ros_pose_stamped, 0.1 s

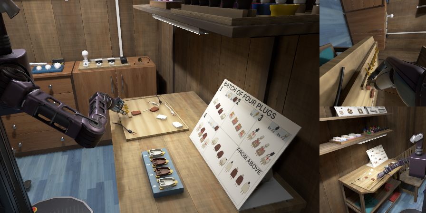R 493 58 39, 71 -5 -71, 14 99 7, 0, tips 12 33 105, 14 43 105, 5 37 59, -8 34 52, -18 33 47. Base. Camera 270 -1044 587, 33 85 -42, 93 -37 -2
pose: {position: {x: 0.4933, y: 0.0583, z: 0.0395}, orientation: {x: 0.076, y: 0.920, z: 0.004, w: 0.384}}
gripper: {position: 0.0000}
thumb: {thumb_x: 0.0119, thumb_y: 0.0327, thumb_z: 0.1048}
index: {index_x: 0.0144, index_y: 0.0427, index_z: 0.1054}
middle: {middle_x: 0.0054, middle_y: 0.0365, middle_z: 0.0587}
ring: {ring_x: -0.0084, ring_y: 0.0343, ring_z: 0.0522}
little: {little_x: -0.0181, little_y: 0.0330, little_z: 0.0472}
base: {forward: 0.0000, left: 0.0000, turn_left: 0.000}

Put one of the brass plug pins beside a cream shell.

pose: {position: {x: 0.4934, y: 0.0566, z: 0.0522}, orientation: {x: 0.076, y: 0.920, z: 0.004, w: 0.384}}
thumb: {thumb_x: 0.0126, thumb_y: 0.0374, thumb_z: 0.1038}
index: {index_x: 0.0150, index_y: 0.0387, index_z: 0.1044}
middle: {middle_x: 0.0054, middle_y: 0.0365, middle_z: 0.0586}
ring: {ring_x: -0.0084, ring_y: 0.0346, ring_z: 0.0519}
little: {little_x: -0.0179, little_y: 0.0330, little_z: 0.0471}
base: {forward: -0.0001, left: -0.0001, turn_left: 0.000}
